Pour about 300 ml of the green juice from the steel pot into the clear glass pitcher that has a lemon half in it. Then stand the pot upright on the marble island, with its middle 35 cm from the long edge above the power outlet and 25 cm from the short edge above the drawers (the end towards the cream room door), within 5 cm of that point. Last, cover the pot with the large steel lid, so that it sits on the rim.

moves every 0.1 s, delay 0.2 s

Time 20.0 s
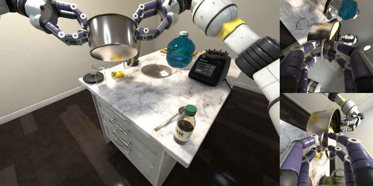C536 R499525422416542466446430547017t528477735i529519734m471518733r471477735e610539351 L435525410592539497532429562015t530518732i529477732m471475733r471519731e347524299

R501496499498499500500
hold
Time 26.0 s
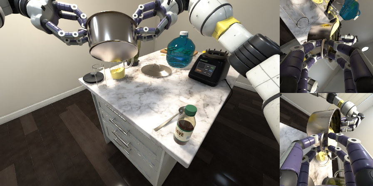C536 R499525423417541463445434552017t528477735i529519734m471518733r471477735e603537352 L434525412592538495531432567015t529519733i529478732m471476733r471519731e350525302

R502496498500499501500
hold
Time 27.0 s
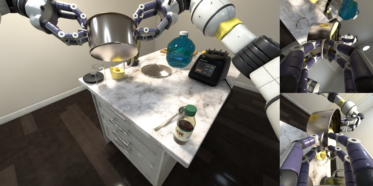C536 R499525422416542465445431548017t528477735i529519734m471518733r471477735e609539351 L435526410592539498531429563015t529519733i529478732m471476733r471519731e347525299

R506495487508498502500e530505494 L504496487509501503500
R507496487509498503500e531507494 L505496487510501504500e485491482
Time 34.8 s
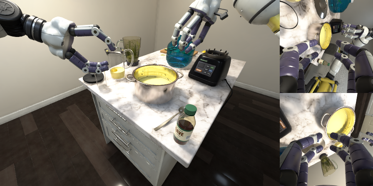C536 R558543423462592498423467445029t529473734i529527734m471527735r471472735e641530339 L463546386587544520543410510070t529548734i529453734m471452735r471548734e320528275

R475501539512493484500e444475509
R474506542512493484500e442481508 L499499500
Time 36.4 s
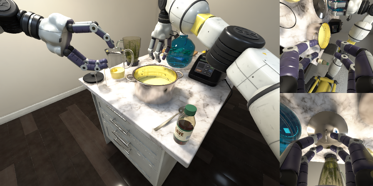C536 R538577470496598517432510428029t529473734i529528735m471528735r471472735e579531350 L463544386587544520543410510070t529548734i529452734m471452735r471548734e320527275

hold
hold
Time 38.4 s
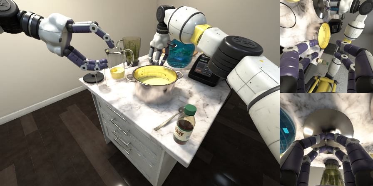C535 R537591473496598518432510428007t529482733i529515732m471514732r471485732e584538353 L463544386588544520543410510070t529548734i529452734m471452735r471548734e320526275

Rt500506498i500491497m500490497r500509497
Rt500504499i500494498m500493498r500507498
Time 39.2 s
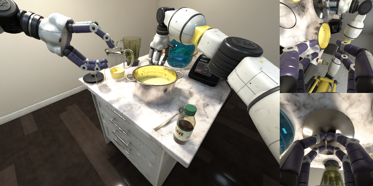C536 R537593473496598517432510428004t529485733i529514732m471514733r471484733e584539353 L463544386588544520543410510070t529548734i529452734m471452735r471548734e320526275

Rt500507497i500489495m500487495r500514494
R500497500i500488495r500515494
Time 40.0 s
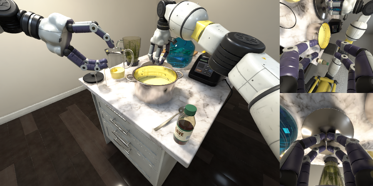C536 R537583471496598517432510428003t529485732i529514732m471514733r471485733e583535352 L463544386588544520543410510070t529548734i529452734m471452735r471548734e320526275

R495450474t500512494i500481491m500479490r500521490e509472491
R495454468i500480491m500478490r500522490e522474492
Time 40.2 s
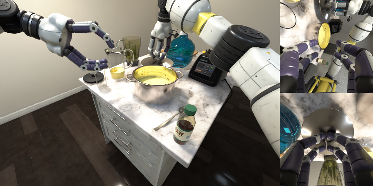C536 R536570467496598517432510428003t529485732i529513732m471514733r471485733e582528349 L463544386588544520543410510070t529548734i529452734m471452735r471548734e320526275

R494461460t500513494i500479490m500477489r500523489e534480494
R493468454t500514494m500476489r500524489e540485495
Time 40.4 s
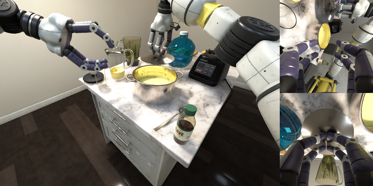C536 R535560460497598518432511428002t529485732i529513732m471513733r471485733e587522348 L463544386588544520543410510070t529548734i529452734m471452735r471548734e320526275

R493476450i500478489m500475488r500525488e541490494
R491483446t500515493i500477488m500474487r500526487e538494494
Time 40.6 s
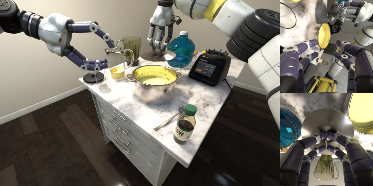C536 R534555454497598519431512428002t529485732i529513732m471513733r471485733e591520347 L463544386588544521543410510070t529548734i529452734m471452735r471548734e320526275

R491489444t500516493i500476488m500473487r500527487e534497495
R491494445e530490491
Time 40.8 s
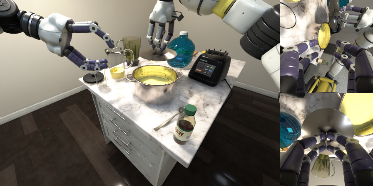C536 R531550440498598521431513429002t529485732i529513732m471513732r471485733e606517345 L463544386588544521543410510070t529548734i529452734m471452735r471548734e320526275

R491500444e529489489
R491504443e526493491
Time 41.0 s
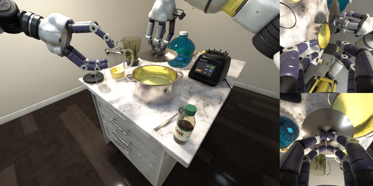C536 R529548429497598521431513429002t529485732i529513732m471513732r471485733e613516343 L463544386588544521543410510070t529548734i529452734m471452735r471548734e320526275

R491508445e523500494
R491512448e521494491
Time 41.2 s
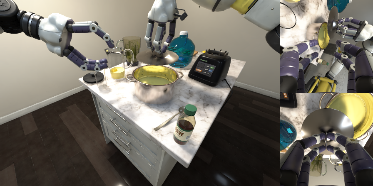C536 R528549421497598521431514429002t529486732i529513732m471513732r471485733e617514341 L463544386588544521543410510070t529548734i529452734m471452735r471548734e320526275

R493515454e519492490
R494516464e513496494
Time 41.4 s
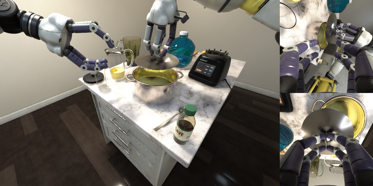C536 R525552407497598521431513429002t529486732i529513732m471513732r471485733e625513338 L463544386588544521543410510070t529548734i529452734m471452735r471548734e320526275

R497517478e508504500
R498515489e504507502
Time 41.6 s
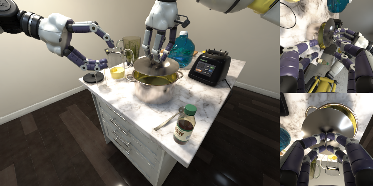C536 R524555399497598521431513428002t529486732i529513732m471513732r471485733e629511337 L463543386588544521543410510070t529548734i529452734m471452735r471548734e320527275

R500508496
hold
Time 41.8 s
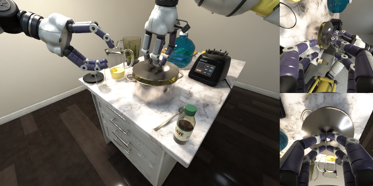C536 R524558397497598519431512428002t529486732i529513732m471513732r471485733e630513336 L463544386588544521543410510070t529548734i529452734m471452735r471548734e320526275

hold
hold
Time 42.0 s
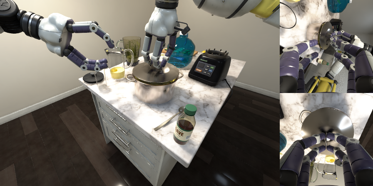C536 R524559396496598518432511428002t529486732i529513732m471513732r471485733e630513337 L463544386588544520543410510070t529548734i529452734m471452735r471548734e320526275

R499500500499500500500
hold
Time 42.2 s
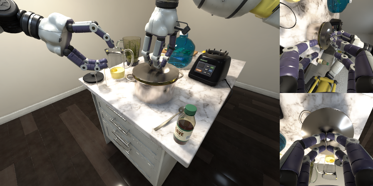C536 R524559396496598517432510428002t529486732i529513732m471513732r471485733e630513337 L463543386588544520543410510070t529548734i529452734m471452735r471548734e320526275

R500501500
R500504499
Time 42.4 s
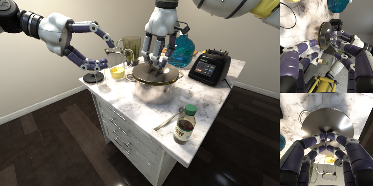C536 R524559396496599517432510428002t529486732i529513732m471513732r471485733e630513337 L463544386588544520543410510070t529548734i529452734m471452735r471548734e320526275

R500506499
R500507499
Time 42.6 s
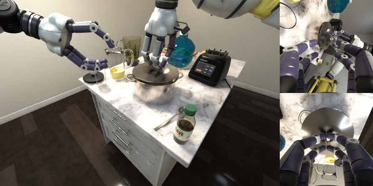C536 R524560396496599517432510428002t529486732i529513732m471513732r471485733e630514337 L463544386588544520543410510070t529548734i529452734m471452735r471548734e320526275

R500506499
R500504499
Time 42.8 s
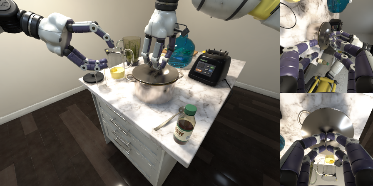C536 R524561396496598517432510428002t529486732i529513732m471513732r471485733e630514337 L463544386588544520543410510070t529548734i529452734m471452735r471548734e320526275

R500502500
R500501500
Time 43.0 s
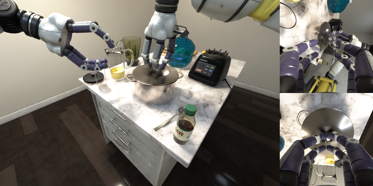C536 R524563396496598517432510428002t529485732i529513732m471513732r471485733e630515338 L463544386588544520543410510070t529548734i529452734m471452735r471548734e320526275

hold
R500500500
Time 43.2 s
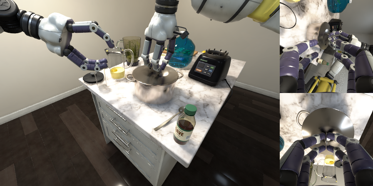C536 R524563396496599517432510428002t529485732i529513732m471513732r471485733e631515338 L463544386588544520543410510070t529548734i529452734m471452735r471548734e320526275

hold
hold
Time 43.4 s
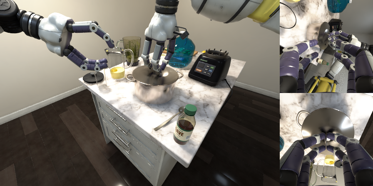C536 R524563396496599517432509428002t529485732i529513732m471513732r471485733e631515338 L463544386588544520543410510070t529548734i529452734m471452735r471548734e320526275

R500501500t500510496i500485494m500483493r500517493
Rt500502499i500497499m500497499r500503499
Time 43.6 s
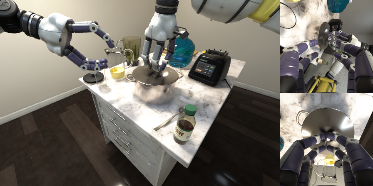C536 R524563396496599517432509428002t529485732i529513732m471513732r471485733e631515338 L463544386588544520543410510070t529548734i529452734m471452735r471548734e320526275

Rt500498500i500502500m500502500r500498500
Rt500497500i500503500m500503500r500497500
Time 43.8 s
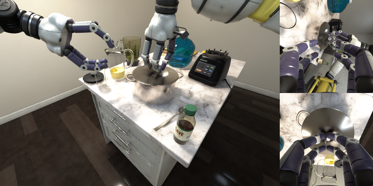C536 R524563396496598517432509428003t529485733i529514732m471513733r471484733e631516338 L463544386588544520543410510070t529548734i529452734m471452735r471548734e320526275

hold
hold
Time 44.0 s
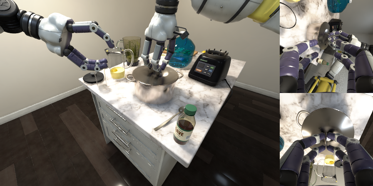C536 R524563396496598517432510428007t529483733i529515732m471515733r471482733e631515338 L463544386588544520543410510070t529548734i529452734m471452735r471548734e320526275

R500497500t500499500i500502500m500502500r500499500
R501489498r500499500
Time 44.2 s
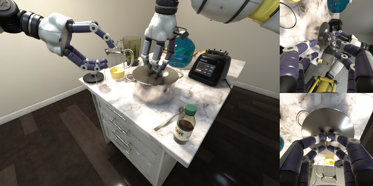C536 R524563396496599517432510428009t529482733i529516732m471516733r471482733e631516338 L463544386588544520543410510070t529548734i529452734m471452735r471548734e320526275

R502478496t500490501i500511501m500512501r500490501e498488495
R505467492t500477502i500524502m500524502r500477501e499483492
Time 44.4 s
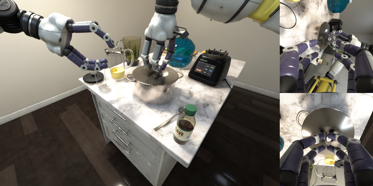C536 R524563396496599517432510428010t529482733i529517732m471517733r471481733e631515338 L463544386588544520543410510070t529548734i529452734m471452735r471548734e320526275

R509459489t500474502i500528502m500528502r500474501e501481490
R516454487t500481501r500480501e505475484
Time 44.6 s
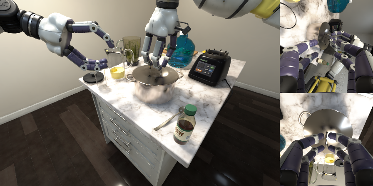C536 R525556394496599517432509428030t529471734i529527733m471527734r471472734e630512336 L463544386588544520543410510070t529548734i529452734m471452735r471548734e320526275

R521454486r500490500e510469477
R524460485e513473477
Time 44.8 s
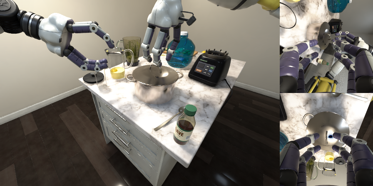C536 R528546392496598517432509428063t529455735i529544735m471544735r471456735e631507333 L463544386588544520543410510070t529548734i529452734m471452735r471548734e320526275

R523468487e513475477
R518479491i500501500e511480480
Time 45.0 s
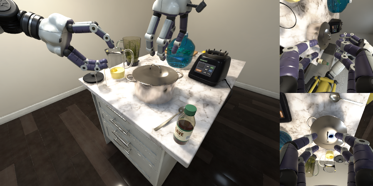C536 R532537388496598517432510428069t529453735i529547735m471547735r471453735e634501328 L463544386588544520543410510070t529548734i529452734m471452735r471548734e320527275

R512487494e507487487
R505494497
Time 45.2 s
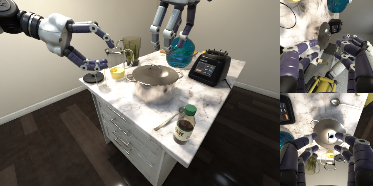C536 R537532386495598517432510428069t529453735i529547735m471547735r471453734e637497323 L463544386588544520543410510070t529548734i529452734m471452735r471548734e320526275

hold
R500501501
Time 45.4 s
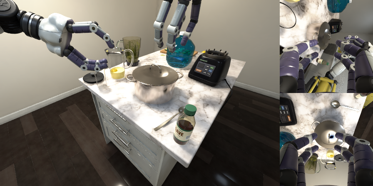C536 R538531385495598517432509428069t529453735i529548735m471547735r471453734e638496322 L463544386588544521543410510070t529548734i529452734m471452735r471548734e320527275

hold
hold
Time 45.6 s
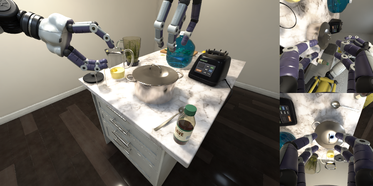C536 R538531386496598517432509428070t529453735i529548735m471547735r471453734e638496322 L463544386588544520543410510070t529548734i529452734m471452735r471548734e320526275

hold
hold
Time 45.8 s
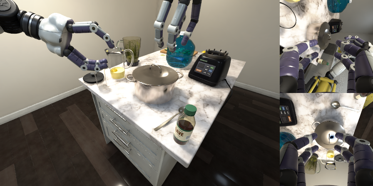C536 R538531386496599517432509428070t529453735i529548735m471547735r471453734e638496322 L463544386588544520543410510070t529548734i529452734m471452735r471548734e320526275

hold
hold
